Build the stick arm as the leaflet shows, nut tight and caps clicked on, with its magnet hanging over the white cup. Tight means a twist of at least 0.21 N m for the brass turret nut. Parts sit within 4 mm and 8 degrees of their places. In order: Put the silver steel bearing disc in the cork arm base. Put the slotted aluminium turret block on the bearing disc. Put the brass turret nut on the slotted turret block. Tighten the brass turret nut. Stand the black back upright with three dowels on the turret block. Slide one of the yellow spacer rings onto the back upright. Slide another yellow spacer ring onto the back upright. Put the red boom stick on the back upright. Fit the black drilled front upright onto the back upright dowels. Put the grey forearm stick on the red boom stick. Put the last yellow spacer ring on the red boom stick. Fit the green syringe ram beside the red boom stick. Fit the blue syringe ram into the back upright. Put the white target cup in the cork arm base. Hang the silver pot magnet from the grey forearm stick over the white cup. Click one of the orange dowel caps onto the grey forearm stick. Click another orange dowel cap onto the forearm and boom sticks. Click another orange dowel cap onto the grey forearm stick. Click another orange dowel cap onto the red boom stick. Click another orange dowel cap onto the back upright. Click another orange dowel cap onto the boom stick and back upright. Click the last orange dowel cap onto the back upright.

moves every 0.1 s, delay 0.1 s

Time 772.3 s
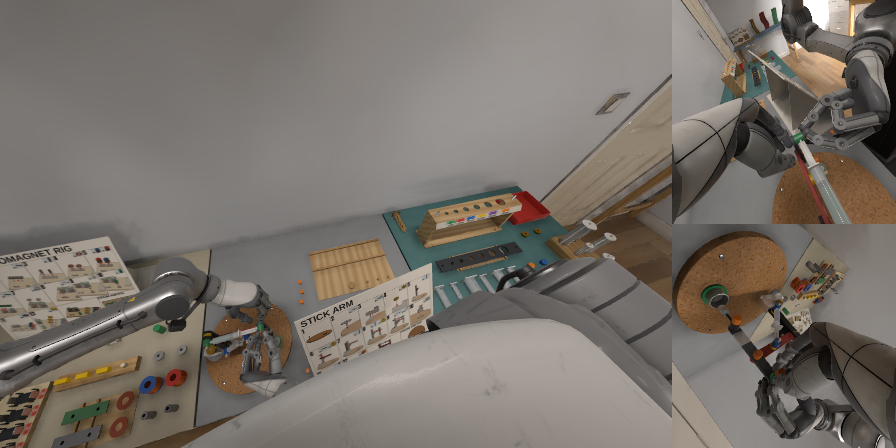C552 R447665286475500597410538477000t517542633i527562636m506555632r489547560e560649271 L440664296505598481403500475010t516463634i524437635m507436635r489435631e354593241 E476552

Rt499526488i496481492m500498500 Li503496502
Rt499526488 Li503495502
Rt499526488
R499500506t499526488i494483492 L503500494
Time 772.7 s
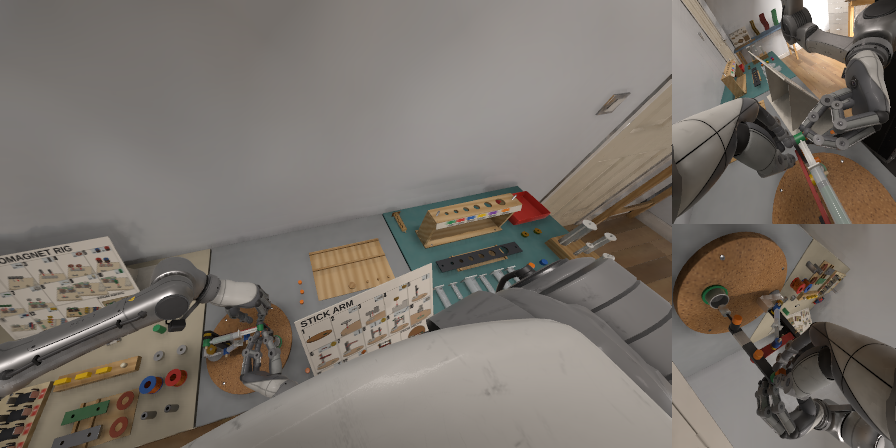C552 R447665286475500597410538477000t517543633i528560635m506555632r489547560e560649271 L440664296505598481403500475010t516463634i524438635m507436635r489435631e354593241 E476552

Rt499526488 Li503494501
Rt499526488
Rt499526488m501499501
Rt499526488 Li504494502
Rt499526488 Li504493502
Rt499526488i494482492m500500501
Rt503527488i495485494m499493496
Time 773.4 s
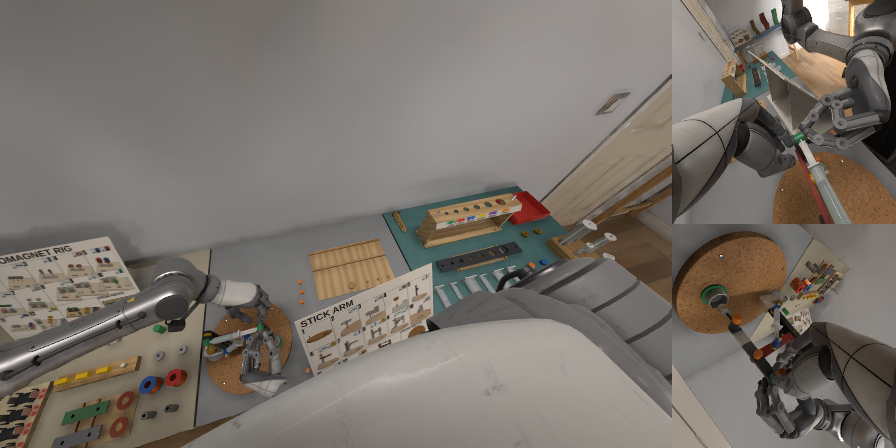C552 R447665286475500597410538477000t517542633i527561635m506554632r489547560e560649271 L440664296505598481403500475010t516463634i525437635m507436635r489435631e354593241 E476552

R500500505t503527488 L504500495
R501500503t503527488 L503500497
R501500500t503526488m501495498 L502500500i503492502
R501500498t502526488 L501500502
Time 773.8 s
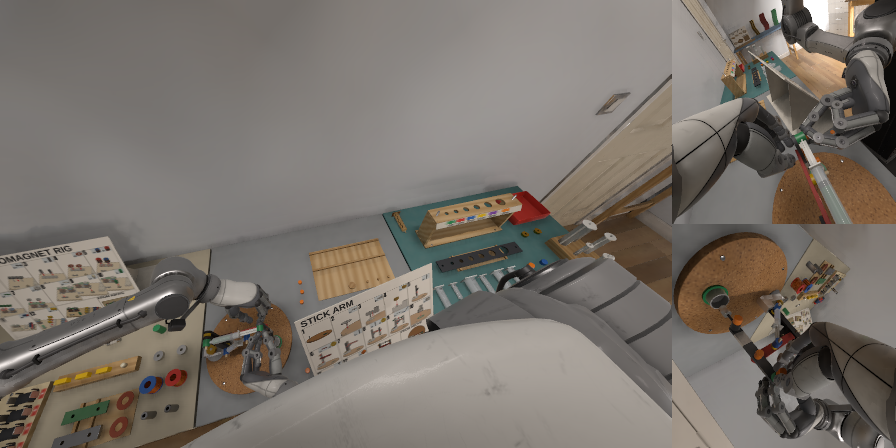C552 R447665286476500597410538477000t517543633i527562636m505553631r489547560e560649271 L440664297505598480403500475011t516463634i526436635m507436635r489435631e354593242 E476552

R501500497t501513495i498491497m500498499 L501500502
Rt500499500i500499499m499500499 L501499501
Ri499500499 Li498504499
Rt500499500i499500500m500501500 Li497506499
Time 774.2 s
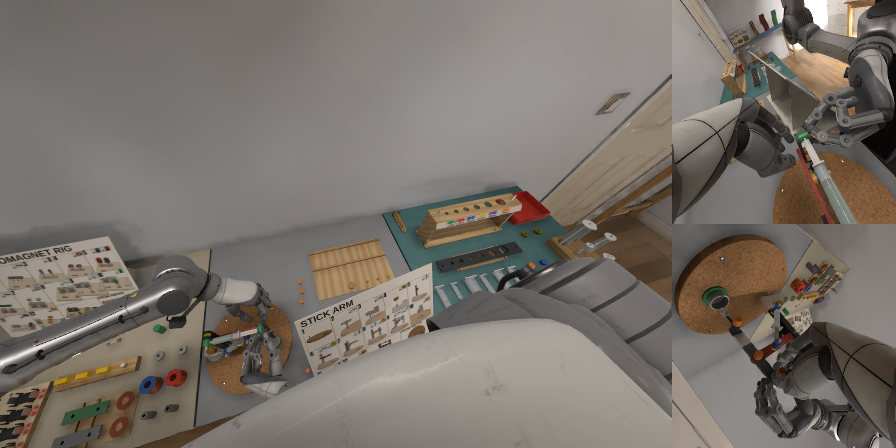C552 R447665285476500597410538477000t517542633i527563636m505553631r489547560e560649270 L440664297506598480403500475014t516463634i528430637m507436635r489435631e355593242 E476552

Ri499501500m500502500
Rt500499500
Rt499496500i499504500m499507501r500500501
Rt498490500i500508499m500515503r500498505
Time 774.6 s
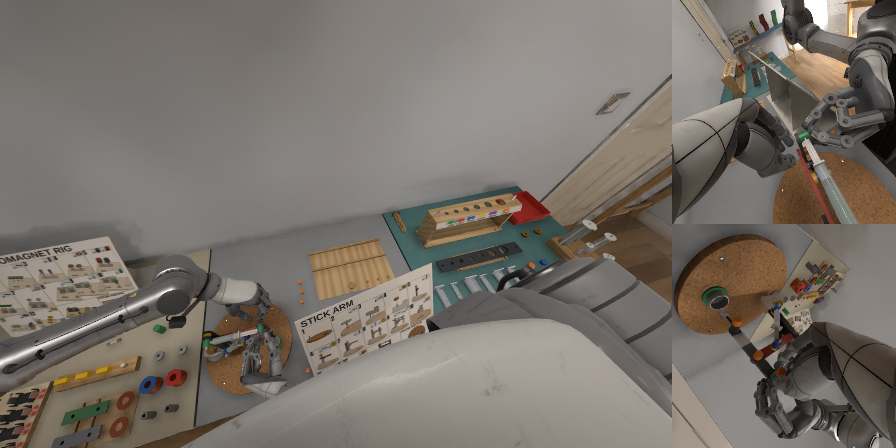C552 R447665285476500597410538477003t517540633i527565636m505554631r489547560e560649270 L440664297506598480403500475011t516463634i525435636m507436635r489435631e355593242 E476552

Rt498490500i499509499m501520504r500497507
Rt499493501i499505500m502514503r500497507
Ri499500501m502504502r500499506
Ri500498500
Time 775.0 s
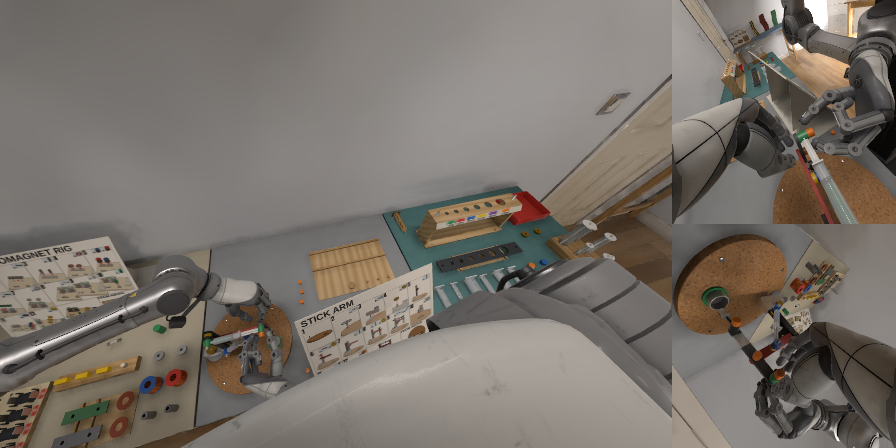C552 R447665285476500597410538477028t515530634i526574635m506574635r489543568e560649270 L440664297506598480403500475011t516463634i525436636m507436635r489435631e355593242 E476552

R502499498 L501500501
R503499494r500500501 L500500503
R504499490 L500499503
R504499488 L501499502
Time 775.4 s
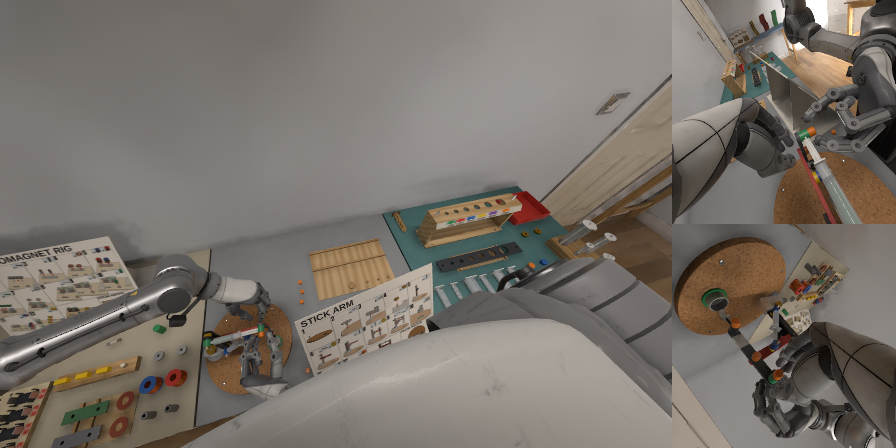C552 R448665283476500597410538477026t515530634i526572635m507572636r489544571e560649270 L440664298506598480403501475011t516463634i525436636m507436635r489435631e355593243 E476552

R503499489
hold
hold
hold
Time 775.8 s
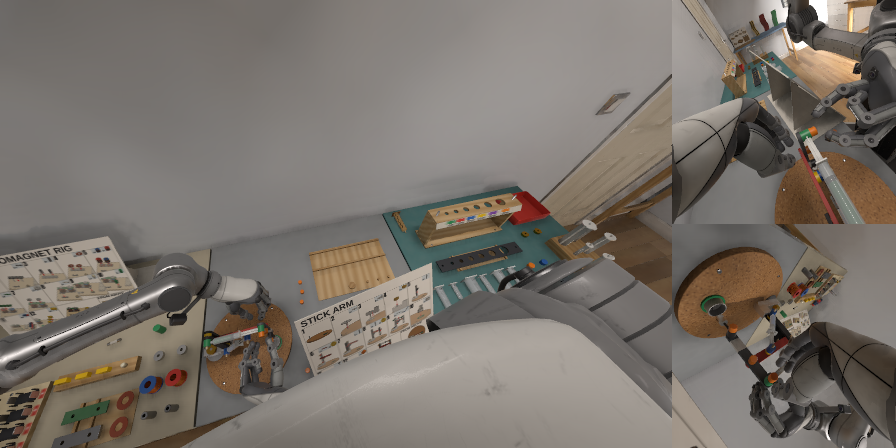C552 R448665280476500597410538477026t515530634i526572635m507572636r489543571e561649267 L440664299506598480403500475011t516463634i525436636m507436635r489435631e355593243 E476552

hold
R507492490496498501500e507499501
R513484482492496503500t500502500i500499500m500498500 L501499499
R515473490490493506500i500501500m500499499
R515464505489490509500t501509498i499497499m500496498r500500499
